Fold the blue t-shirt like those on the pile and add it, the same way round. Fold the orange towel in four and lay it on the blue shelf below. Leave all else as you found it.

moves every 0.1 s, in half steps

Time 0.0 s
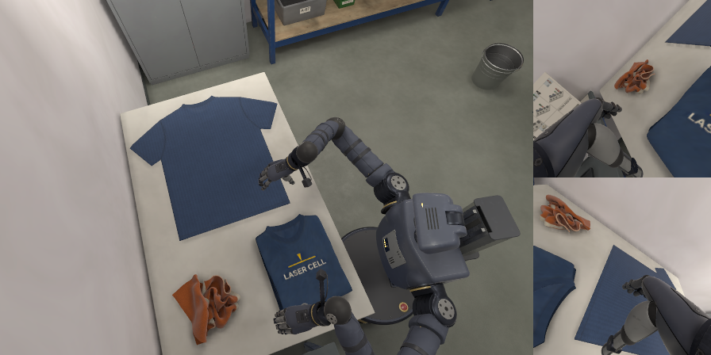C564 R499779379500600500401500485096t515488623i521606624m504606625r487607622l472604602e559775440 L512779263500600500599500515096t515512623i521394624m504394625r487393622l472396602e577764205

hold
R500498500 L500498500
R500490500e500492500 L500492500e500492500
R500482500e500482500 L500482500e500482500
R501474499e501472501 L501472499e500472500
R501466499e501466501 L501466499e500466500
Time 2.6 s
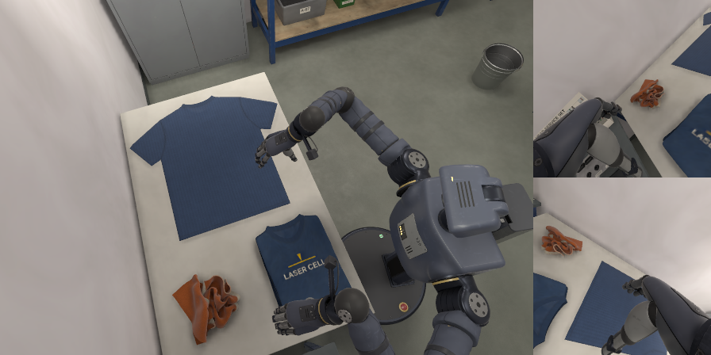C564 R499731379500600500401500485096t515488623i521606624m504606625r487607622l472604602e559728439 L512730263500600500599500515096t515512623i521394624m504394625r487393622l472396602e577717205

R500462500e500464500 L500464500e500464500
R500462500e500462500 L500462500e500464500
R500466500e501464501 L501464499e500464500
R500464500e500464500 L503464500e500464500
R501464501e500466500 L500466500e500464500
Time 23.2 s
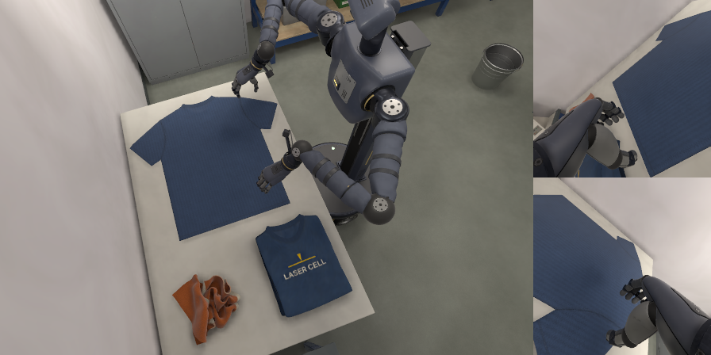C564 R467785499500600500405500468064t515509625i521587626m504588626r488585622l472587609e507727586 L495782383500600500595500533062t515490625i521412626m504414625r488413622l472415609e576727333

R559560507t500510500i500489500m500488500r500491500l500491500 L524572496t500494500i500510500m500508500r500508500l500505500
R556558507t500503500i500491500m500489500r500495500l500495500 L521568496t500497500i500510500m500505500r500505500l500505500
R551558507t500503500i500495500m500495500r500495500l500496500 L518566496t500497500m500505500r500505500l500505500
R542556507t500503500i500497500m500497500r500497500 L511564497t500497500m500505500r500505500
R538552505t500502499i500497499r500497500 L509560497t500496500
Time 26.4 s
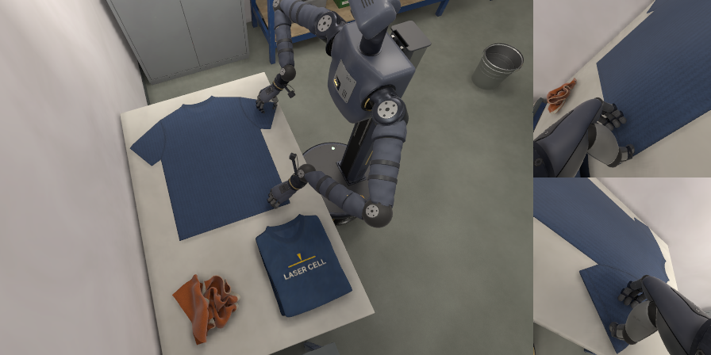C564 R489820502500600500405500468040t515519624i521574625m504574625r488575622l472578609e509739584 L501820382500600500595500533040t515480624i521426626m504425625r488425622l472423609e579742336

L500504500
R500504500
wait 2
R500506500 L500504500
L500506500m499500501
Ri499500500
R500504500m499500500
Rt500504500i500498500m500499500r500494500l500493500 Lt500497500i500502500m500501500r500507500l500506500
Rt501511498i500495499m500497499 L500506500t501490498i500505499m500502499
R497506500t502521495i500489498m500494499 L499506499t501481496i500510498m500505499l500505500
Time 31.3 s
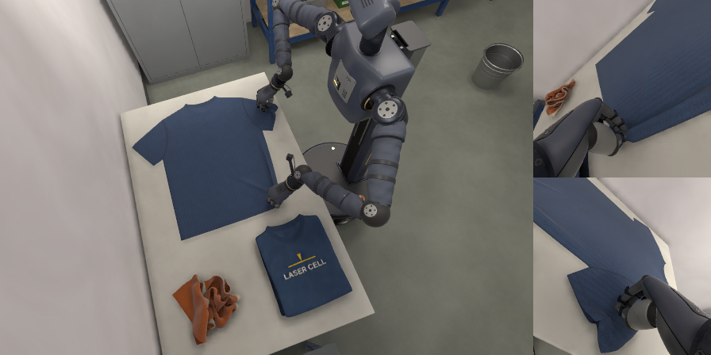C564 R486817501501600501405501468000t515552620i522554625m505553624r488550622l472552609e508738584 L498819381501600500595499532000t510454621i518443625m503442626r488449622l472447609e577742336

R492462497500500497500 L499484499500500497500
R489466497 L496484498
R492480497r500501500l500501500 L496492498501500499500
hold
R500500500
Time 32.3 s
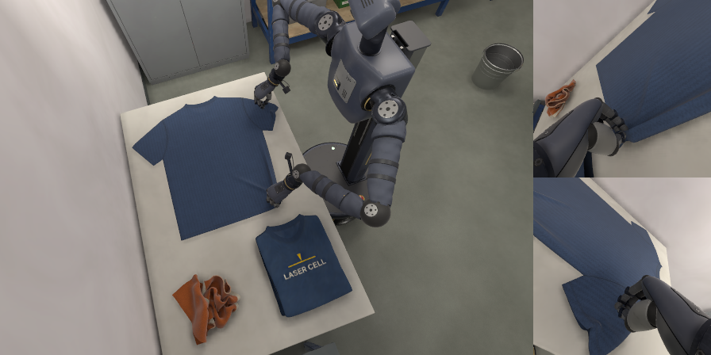C564 R485811500502600501405502468000t515550619i522555625m504552624r488552622l472554609e508735585 L498816381503600501595497532000t510454621i518443625m503442626r488449622l472447609e577741336

R503500503499500501500t499480504i501508502m500510502r500508499l500507500
R504502502t499481503i501510501m500510501r500508500l500507500
Rt500489501i500507500m500506500r500507500l500507500
R501502501501500501500t500492501i499506500m500506500r500508500l500508500
R501502501t501495501i499504500l500506500
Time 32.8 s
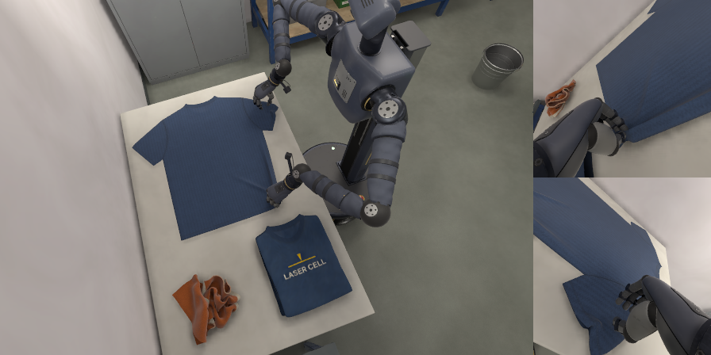C564 R485811501501600500405501468023t514528623i522566626m504565625r488564621l472566609e509735585 L498816381503600501595497532000t510454621i518443625m503442626r488449622l472447609e577741336

R504504502t501494501i499505500m500506500r500507500l500507500
R504504502499500501500t501497501
Rt500495500i500505499m500506500r500506500l500506500
R501502501t500497500
R501504501t500495500i500505499m500505500r500505500l500505500
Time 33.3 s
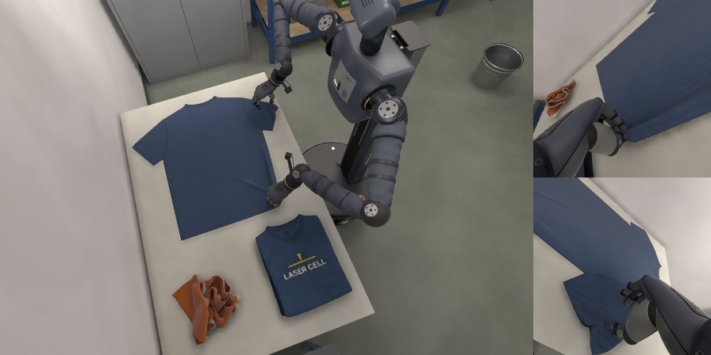C564 R486812501500600500405500468037t515521624i521573626m504573626r488574621l472575609e509735585 L498816381503600501595497532000t510454621i518443625m503442626r488449622l472447609e577741336

R503506503
Rt500495501i500505500m500505500r500505500l500505500
R503504500
R503504500t500495500i500505500m501505500r500505500l500505500
R503504500
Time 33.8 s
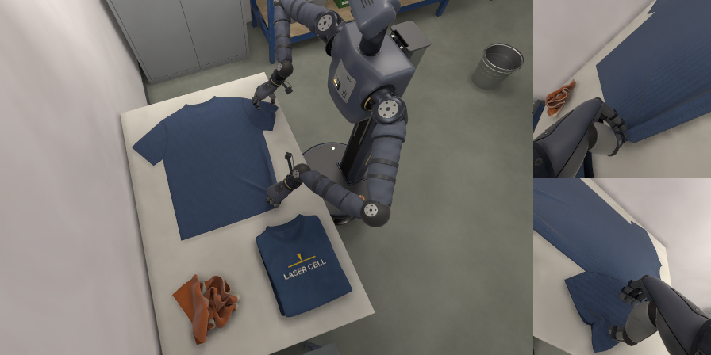C564 R486813501500600500405500468050t514514625i521580625m504580626r488580621l472582610e509736586 L498816381503600501595497532000t510454621i518443625m503442626r488449622l472447609e577741336

R501506501t501495500i500505500m500505500r500505500l501505500
R503506500
R504506502t500494500i500506500m500506500r500506500l500505499
R504508502l500502500
R501508501t500496500i500504500m500504500r500504500l500503499
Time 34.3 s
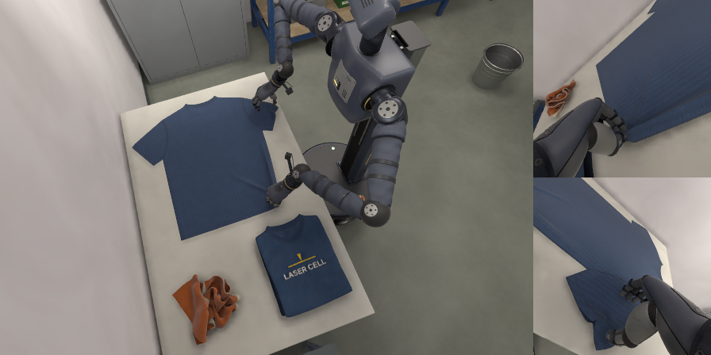C564 R487815502500600500405500468065t515507625i521587625m504587626r488588621l472590609e509736585 L498816381503600501595497532000t510454621i518443625m503442626r488449622l472447609e577741336

R501508499
R501508499
R501508501t500499500
R501508501
R500508500
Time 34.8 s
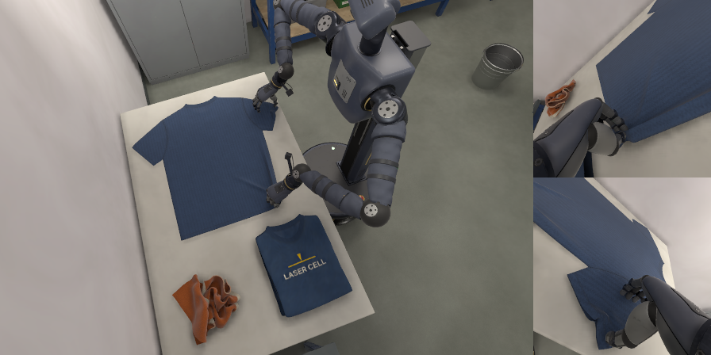C564 R487817502500600500405500468070t515504625i522589625m504589626r488590621l473591608e509737585 L498816381503600501595497532000t510454621i518443625m503442626r488449622l472447609e577741336

R499510499
R500510500
R500506500
R500502500
hold
hold
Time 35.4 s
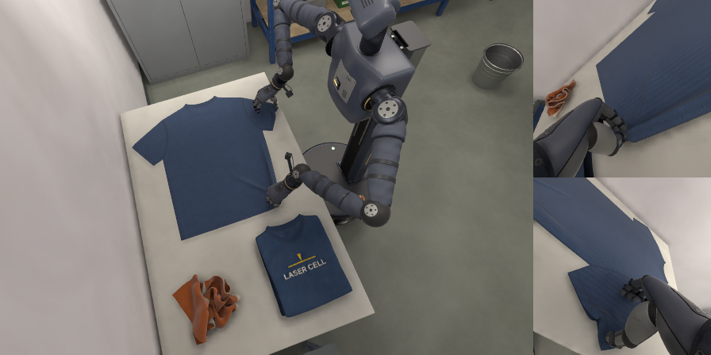C564 R487819502500600500405500468070t515504625i522589625m504589626r488590621l473591608e509739584 L498816381503600501595497532000t510454621i518443625m503442626r488449622l472447609e577741336

R500502500
R500504500
R500506500
R500506500
R500508500
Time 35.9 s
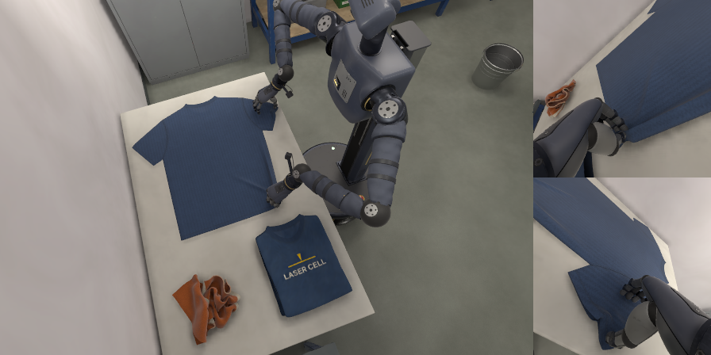C564 R487820502500600500405500468070t515504625i521589625m504589625r488590621l473591608e509739584 L498816381503600501595497532000t510454621i518443625m503441626r488449622l472447609e577741336

R501508501500500500500
R501506501
Ri499500500
Rm501501500
Rt501501500
Rt500502500i500498500m500499500r500495500l500496501
R500506500t501512500i500493500m500496500r500494500l500494501
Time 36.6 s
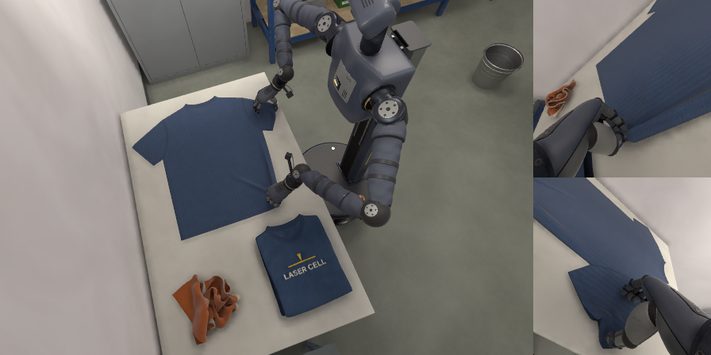C564 R487820501500600500405500468069t515504624i521588625m504589625r488587621l473589609e509739584 L498816381503600501595497532000t510454621i518443625m503441626r488449622l472447609e577741336

R499506501t501525499i500487500m500493500
R499506501t503538493i500480498m500488499r500496500l500496500
R497508503t503534491i500481497m500487498r500493500l500494500
R497506500t502518494i500484497m500486498r500487500l500488500
Rt500503499i500492499m500492500r500490500l499492500
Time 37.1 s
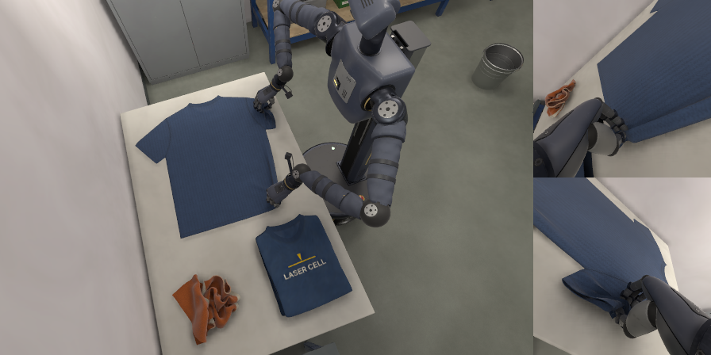C564 R486820501500600500405500468008t518544617i521564623m504570623r488574622l472576609e509739584 L498816381503600501595497532000t510454621i518443625m503442626r488449622l472447609e577741336

R500502500t498488504i500503501m500501501r500498500l500498500
R499502501t498477506i500511502m500507502r500504500l500504500
Rt498476505i500513502m500508502r500506500l500506500
R497504500t499484503i500509502m500504502r500502500l500502500
Rt499490502i500506501m500502502
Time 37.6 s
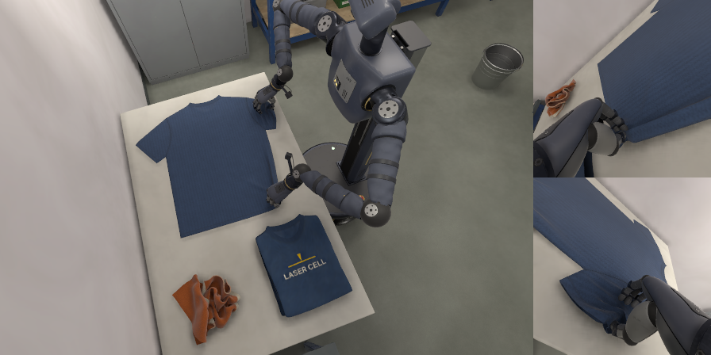C564 R486820501500600500405500468040t515520624i521575625m504575625r488577622l472579609e509739584 L498816381502600501595497532000t510454621i518443625m503442626r488449622l472447609e577741336

R499506501t500500501i500501501m500501501r500494500l500493500
R499506501t501508500i500497500m500499500r500494500
Rt502518497i500491499m500497499
R496506501t503529491i500485496m500493498r500498500
Rt503532487i500482495m500490497r500497500l500498500
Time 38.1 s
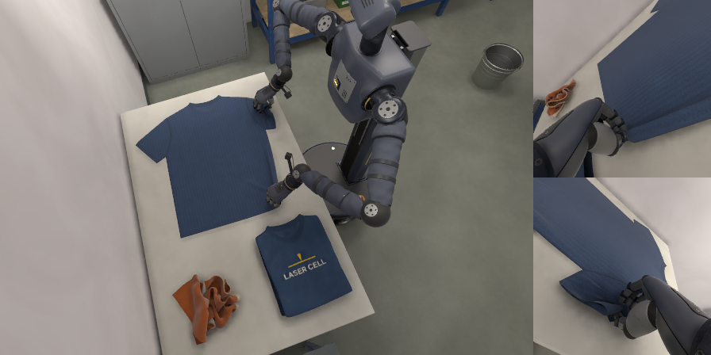C564 R485820501500600500405500468009t517543619i521564623m504569623r488570622l472572609e508739584 L498816381503600501595497532000t510454621i518443625m503442626r488449622l472447609e577741336

R497504500t502520492m500492499r500496500l500496500
R499504499t501510497i500491498m500494500r500495500l501495500
R499504499t501507498r500496500l501495500
Rt500508497i499490498m500497500r500496500l500496500
R497506500t500506498m500497500r500496500l500496500
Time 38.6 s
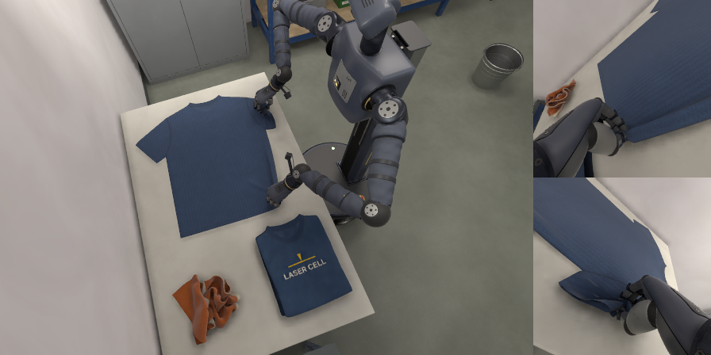C564 R485820501500600500405500468000t517547618i521562624m504562623r488564622l472565610e508740584 L498816381502600501595497532000t510454621i518443625m503442626r488449622l472447609e577741336

R497508500t501511496i499488497m500496499
Rr500498500l500498500
R497506500t502517492i500484495m500495499r500498500l500498500
Rt502519490i500483494m500494498r500498500
R496508501t502520490i500482494m501493498r500498500l500498500
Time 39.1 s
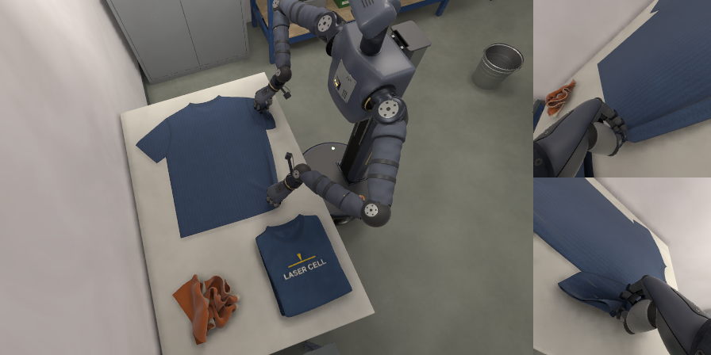C564 R484820500499600500405499468000t517548619i521562625m504560623r488560622l472562610e508740583 L498816381502600501595497532000t510454621i518443625m503442626r488449622l472447609e577741336

R497508500t502520489i499482493r500498500
R497506500t502521489i499481493m501493498l500498500
Rt502521488r500498500
R496508501i499480492l500498500
Rt502521488m500493497
R499506501
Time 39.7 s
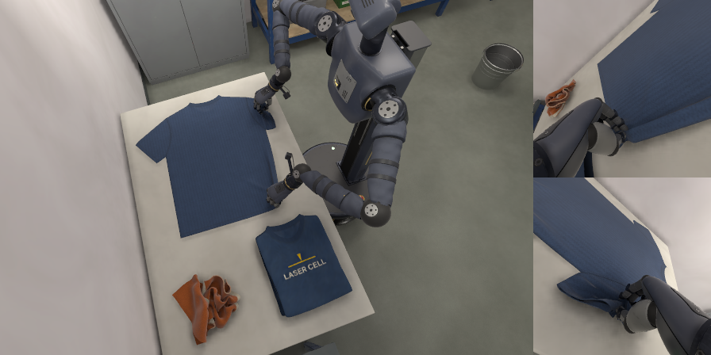C564 R484820500500600499405499468000t518548620i522563625m504558624r488557622l472559610e508740583 L498816381502600501595497532000t510454621i518443625m503442626r488449622l472447609e577741336

Ri498479492
Rt502522488r500499500
hold
Rl500499500
Ri500478492m500493497
hold
Rr500499500
Rt502523487m501493497
Ri499478491l500499500
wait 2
R499496501 L499498501501500499500
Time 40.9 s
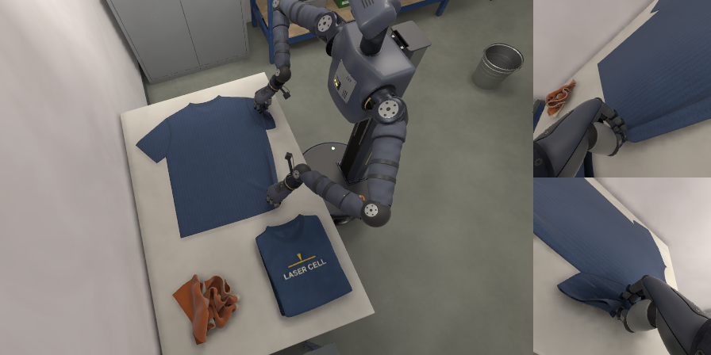C564 R484820500500600499405499468000t517548620i520563626m504558624r488555622l472557609e508740583 L498816381502600501595497532000t510454621i518443625m503442626r488449622l472447609e577741336

R497486500502500496500 L497496500502500496500
R494478500503500494500 L497492500
R493474498503500494500 L497492500502500496500
R493472496502500496500 L497492497502500496500
R492472497502500496500 L496492498502500496500
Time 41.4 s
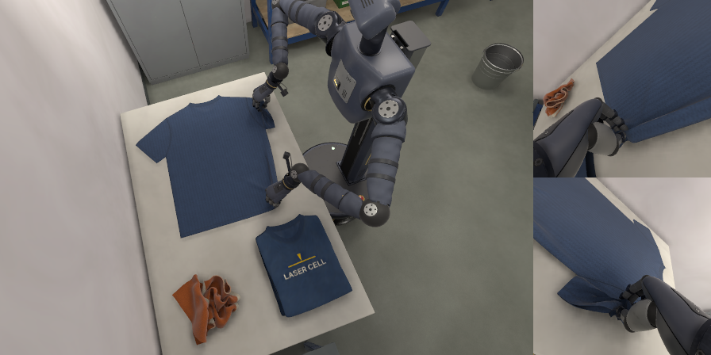C564 R483814500504600501405504468000t517548620i520563626m504558624r488555622l472557609e507737584 L497815380506600502595493532000t510454621i518443625m503442626r488449622l472447609e576739336

R486470497503500494500 L494492500503500494500
R483468494502500493500 L493492498502500493500
R479468492502500493500 L490490496502500493500
R475468494502500493500 L489492497503500494500
R470468492502500493500 L489492497503500494500
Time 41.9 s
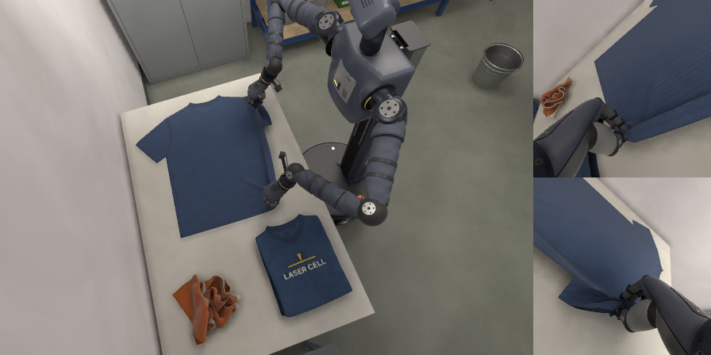C564 R478806499510599503406510468000t517548620i520563626m504558624r488555622l472557609e506734583 L495812380512599505594487532000t510454621i518443625m503442626r488449622l472447609e573738336

R466470491504500493500 L487492495502500493500
R464472488504500493500 L485492495502500493500
R458472488502500493500 L483494494502500493500
R454474486502500493500 L480494494502500493500
R452478485503500492500 L480494494502500493500
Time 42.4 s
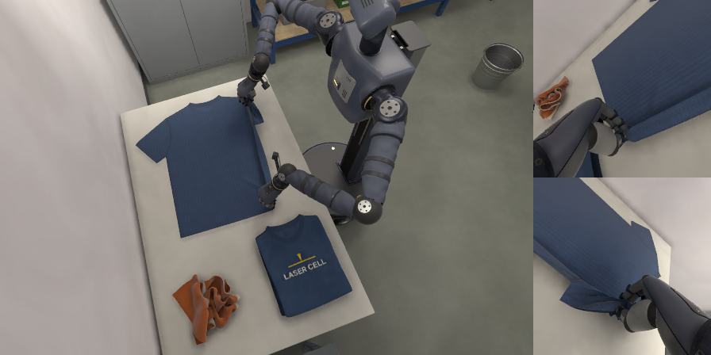C564 R467798496517598506407518468000t517548620i520563626m504558624r488555622l472557609e500732579 L491810379518598506593481531000t510454621i518443625m503442626r488449622l472447609e569736337

R449480485503500492500e470490474 L480494494502500493500
R447484485502500493500e471492472 L478496494502500493500
R445488483502500493500 L476498492503500492500
R444492482503500492500 L478500494503500492500
R442496483504500493500 L479500492502500493500
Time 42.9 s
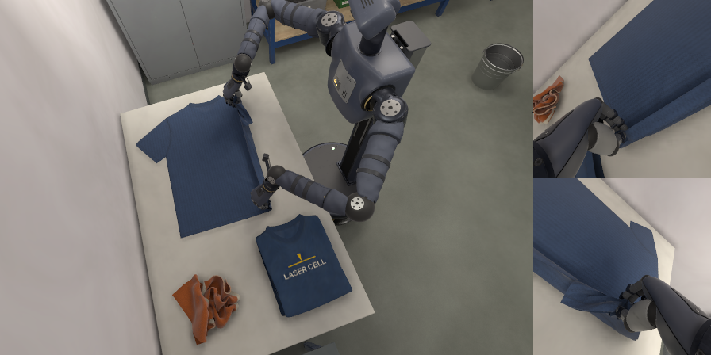C564 R453794491525597508409526469000t517548620i520563626m504558624r488555622l472557609e492732570 L485809377526596509591473531000t510454621i518443625m503442626r488449622l472447609e563736339

R442500483503500494500 L478500494502500493500
R445504483502500493500 L478502494502500493500e474494511
R447508485503500492500 L478502494503500494500
R448514486504500493500m500493497 L479504492504498493500
R451516486503500494500 L480506494503500492500
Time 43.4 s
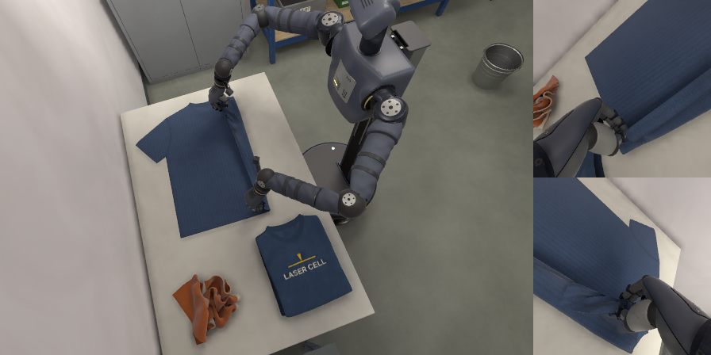C564 R438796487532594511411534470000t517548620i520563626m504558624r488555622l472557609e484734559 L480810375532594511589466530000t510454621i518443625m503442626r488449622l472447609e556735342

R454520486502500493500 L483506494502500493500
R458522488502500493500 L483506497502500493500
R463526491503500494500 L485508495502500493500
R466528491503500494500e484506457 L487508495502500493500
R472528491503500494500e485504459 L487508495503500494500
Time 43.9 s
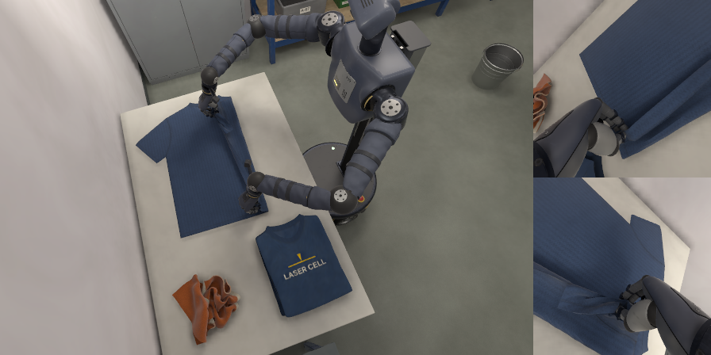C564 R427802483539591513414541470000t517548620i520563626m504557624r488555622l472557609e479737547 L475812374539591513586459529000t510454621i518443625m503442626r488449622l472447609e551737346

R473528492502500496500 L489508497503500494500
R478530494502500496500 L492510497500500494500
R482530495503500494500 L493508498500500494500
R486528497503500494500 L496508498502500496500
R492528497502500496500 L496508498502500496500
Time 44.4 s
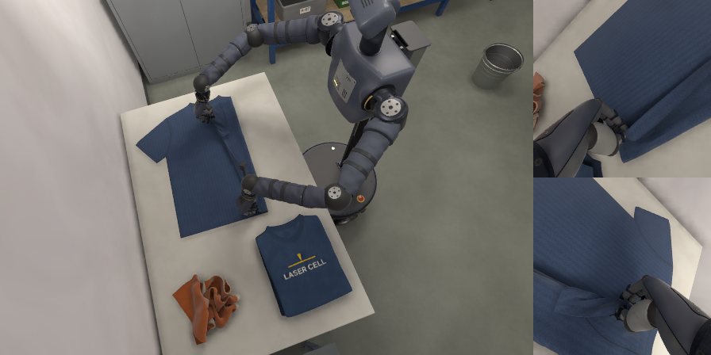C564 R421810482544589516416546471000t517548620i520563626m504557624r488555622l472557609e477740536 L473814373543589515584454529000t510454621i518443625m503442626r488449622l472447609e547738349

R494526497502500496500 L497508497502500496500
R494524500502500496500 L497506500502500496500
R496522498502500496500 L497506500502500496500
R497520500 L499506499502500496500
R500512500501500499500
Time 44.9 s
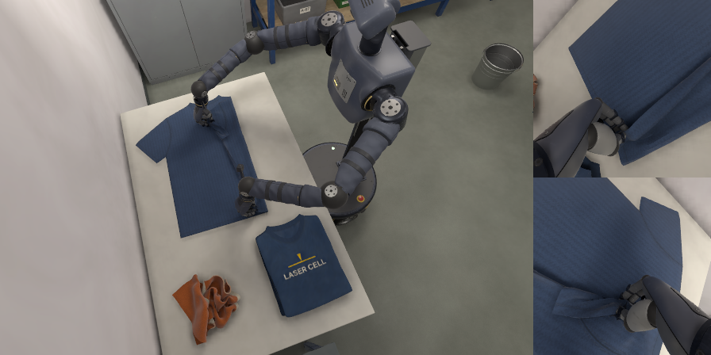C564 R420817481547587517418550472000t517548620i520563626m504557624r488555622l472557609e477743530 L472816373547587516582450528000t510454621i518443625m503442626r488449622l472447609e545739351

hold
hold
hold
L500500500
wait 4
R499498499498500504500 L499498501498500504500
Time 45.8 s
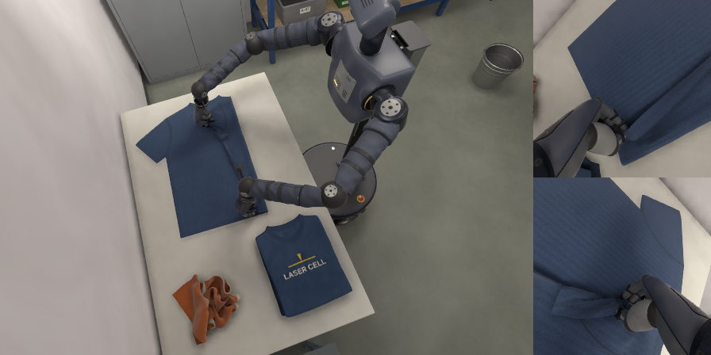C564 R420817481547586517418550472000t517548620i520563626m504557624r488555622l472557609e477743530 L473816373547587516582450528000t510454621i518443625m503442626r488449622l472447609e544739351

R496496498496500507500t502520489i500479492 L497498500498500507500t508479490i502517493m502511496r500499500l500499500
R497496500497500508500t501513494i500483495m500496499r500501500l500502500 L499496499497500508500t506495499i502507497m501505498r500495500l500494500
R499496501497502508500t498496501i500493498m500502500r500505500l500506500 L499498499497500508500t504509503i502498500m501500499r500492499l500493500
R499496499497500508500t497484503i499500499m500507501r500509500l500506500 L497498500497500508500t503515503i500493500m500496499r500490500l500491500
R497494500497500508500t497484503i499500499m500505501r500506500l500505500 L497498500497500508500t503513503i500496500m500498499r500495500l500495500
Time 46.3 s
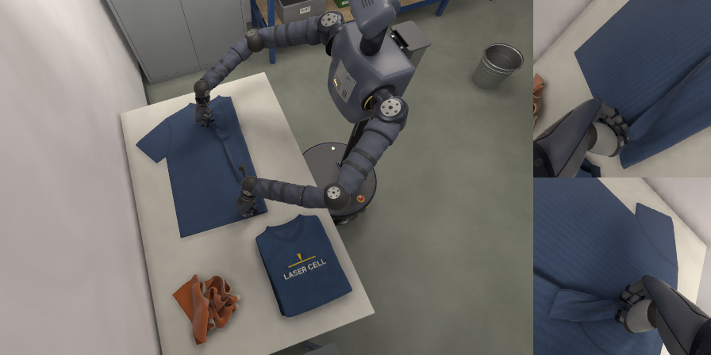C564 R419816481541590514415543471003t516542622i521560625m504559624r488560621l472562609e478743534 L472816373541590514585457529006t514462623i521441625m504441625r488441621l472440609e547739349

R496496498497500508500t498481503i499507500m500508501r500507500l500508500 L497498500497500508500t501512501i500493500m500493500r500493500l500492500
R497496497497500508500t500491502i500505501m500504501r500504500l500505500 L499498499497500508500t500504500i500497500m500497500r500497500l500495500
R499496499497500508500t500493500i500507500m500507500r500507500l500507500 L499498499497500508500t500505500i500494500m500494500r500494500l500493500
R497496500497500508500t500498500i500503500m500503500r500504500l500504500 L497498500497500508500t500502500i500497500m500497500l500497500
R497496500497500508500t500495500i500506500m500506500r500506500l500507500 L497498500497500508500t500506500i500494500m500494500r500494500l500494500
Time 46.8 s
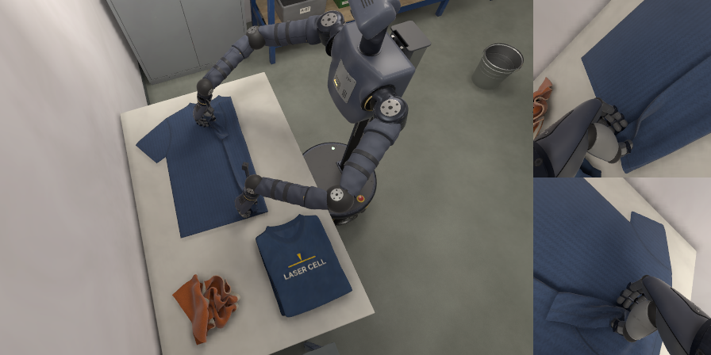C564 R418815480533594512411535470029t515525624i521569625m504569625r488570622l472571610e478743538 L470816372533594511589465530025t515473624i521433625m504433625r488433622l472430609e549739347

R497496500496500510500t500497500i500503500m500503500r500503500l500504500 L499498499497500508500t500503500i500497500m500497500r500497500l500497500
R497496500496500510500t500494500i500506500m500506500r500506500l500506500 L497498497497500508500t500506500i500494500m500494500r500494500l500494500
R499496499497500508500t500497500i500503500m500503500r500503500l500502500 L497498500498500510500t500503500i500497500m500497500r500497500l500497500
R499496499497502508500t500493500i500506500m500507500r500506500l501506500 L497498500498500510500t500506500i500494500m500494500r500494500l500494500e507494493
R499496499497500508500i500505500m500505500e501492513 L497498500497500508500
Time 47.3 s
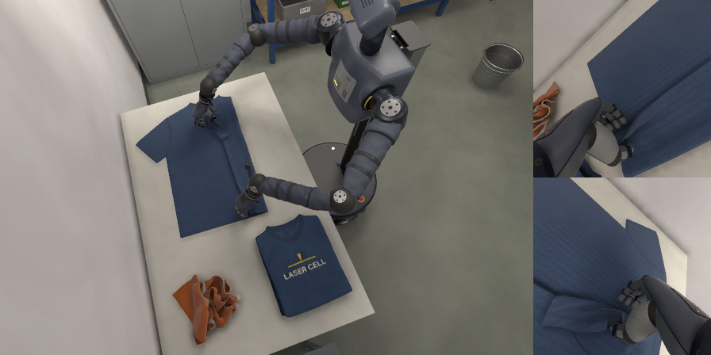C564 R417814480525596508409526469043t515518624i521576625m504576625r488577622l472578610e480743542 L469815372525596509591474531039t515480624i521426625m504426625r488425622l472423609e551738346

L499498499
hold
hold
hold
R506502503497502511500 L501500499497500511500
R513504505494502522500 L504500499491500522500
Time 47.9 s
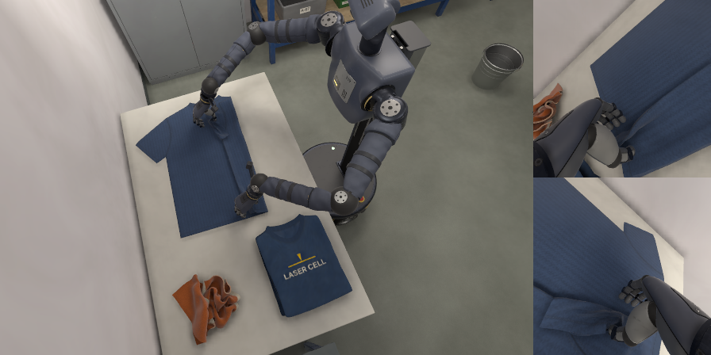C564 R417814480520598507407521469050t514514624i521579625m504580625r488579622l473582610e480742545 L469815372520598507593479531045t515483624i521423625m504423625r488423622l472420609e553738345

R515502505492500524500 L509500497491500525500
R513502502492500521500 L506500497492500524500
R508504500492500521500 L502502496494500522500
R507504499494500520500 L501504499494500520500
R506504500494500517500 L501502499494500517500
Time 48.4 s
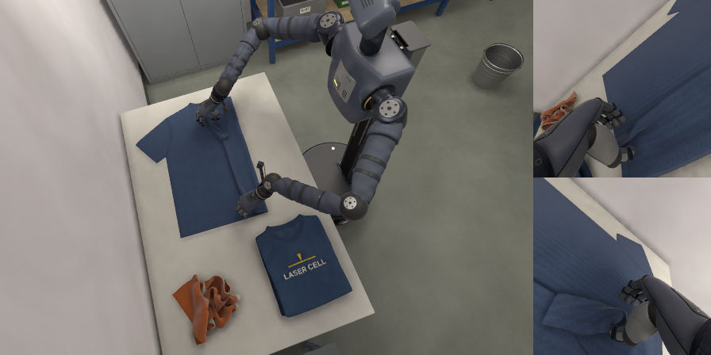C564 R419815480499600500405499468050t514514624i521579625m504580625r488580622l473582610e485744554 L469815370498600499595502532045t515483624i521423625m504423625r488423622l472420609e561742342

R504502502495500515500 L501500499495500515500
R503500500495500513500 L500500497497500511500
R500500497496500510500 L499502499497500508500
R492502497497500508500 L492502497498500507500
R485502495497500508500 L489502497498500504500
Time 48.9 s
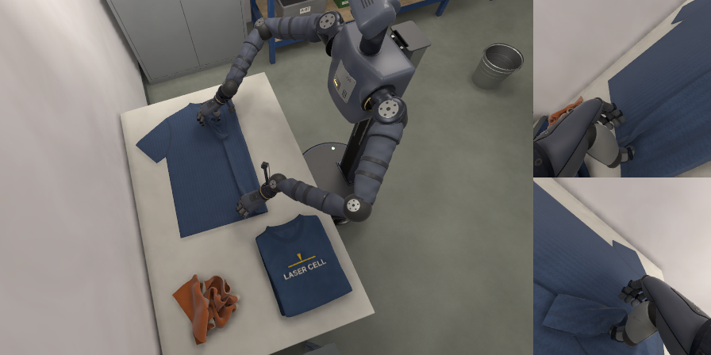C564 R418815480487599496406487469050t514514624i521579625m504580625r488580622l473582610e487747556 L468816370488599496594513532045t515483624i521423625m504423625r488423622l472420609e563744341

R480502494497500508500 L485500495498500504500
R475502491498500507500 L483500494498500504500
R471500489498500507500 L482500492498500504500e489500505
R468498489 L479500492498500504500e486496505
R469500491498500504500 L479500492
